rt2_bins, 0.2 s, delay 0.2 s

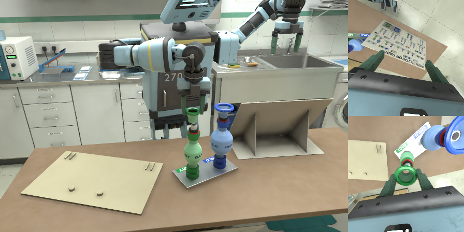R 502 -106 307, -1 0 -100, 23 97 0, 54. L 340 392 460, 0 0 -100, 0 100 0, 110. Base. Camera 1298 -424 700, -86 27 -43, 30 95 -1

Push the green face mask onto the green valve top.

0 128 128 127 128 128 128 153 128 128 128 128 128 128 0 128 128 128
